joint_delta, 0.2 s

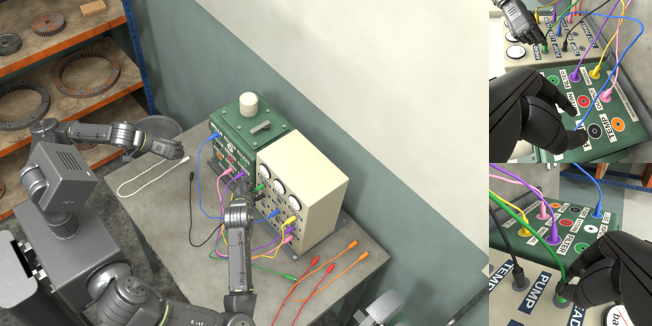R joints 42 35 -44 114 44 -53 -54, 569 -60 208, 82 2 -57, -2 100 0, 0, tips 15 34 104, 14 49 105, 5 38 54, -8 35 47, -18 35 43. L joints 19 65 -21 141 46 -58 -27, 458 209 222, 69 22 -69, -31 95 0, 9, tips 12 -24 104, 13 -55 105, 5 -36 62, -8 -34 56, -18 -33 50. Torso joints 791. Base. Camera 74 -689 1464, 35 47 -81, 80 -60 -1

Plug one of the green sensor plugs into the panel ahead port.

R492499498480479545474501t499506498i500494498m500500500r500499501l500500500 L504496497495501499497500t500500500i500500500m500500500r500500500l500500500
